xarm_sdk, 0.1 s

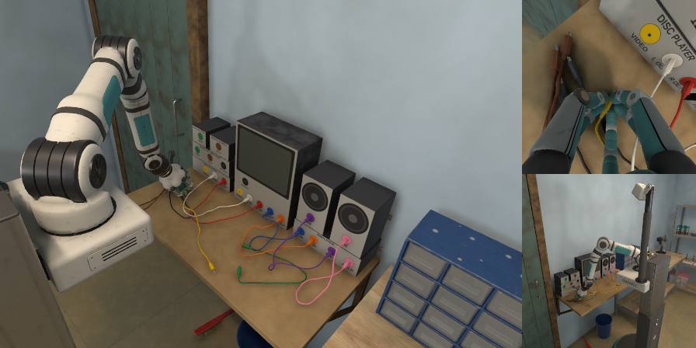R 550 344 19, 57 6 -82, -14 -97 -17, 15, tips 0 -16 147, 15 -5 146, 10 13 146, -4 13 145, -12 -8 145. Base. Camera -96 -623 853, 63 55 -55, 69 -72 7
arm.set_servo_cartesian([550.4, 343.6, 18.7, -168.0, -33.2, -14.8])
arm.set_gripper_position(81)
arm.move_thumb(0.0, -15.9, 146.8)
arm.move_index(15.0, -4.8, 146.2)
arm.move_middle(10.0, 13.0, 146.5)
arm.move_ring(-4.3, 13.5, 144.8)
arm.move_little(-11.6, -7.9, 145.2)
base.move(0.0, 0.0, 0.0)

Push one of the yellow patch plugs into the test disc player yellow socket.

arm.set_servo_cartesian([550.1, 342.8, 13.0, -168.0, -33.1, -14.8])
arm.set_gripper_position(96)
arm.move_index(15.4, -4.8, 146.4)
arm.move_middle(9.7, 13.1, 146.4)
arm.move_ring(-15.1, 12.3, 148.1)
arm.move_little(-20.1, -0.7, 148.3)
base.move(0.2, 0.0, 0.0)
